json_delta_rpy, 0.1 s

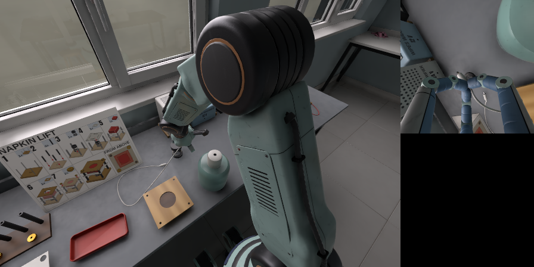R 461 -57 142, 25 -30 -92, -40 84 -38, 2, tips 0 -7 130, 9 4 133, -9 4 133. Base. Camera 41 165 720, 56 -39 -74, -57 -82 0

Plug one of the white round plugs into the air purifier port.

{"arm": {"position": {"x": 5.5, "y": -9.8, "z": -0.6}, "rotation": {"roll": -0.2, "pitch": -1.6, "yaw": 3.8}, "grip": 0.00}}
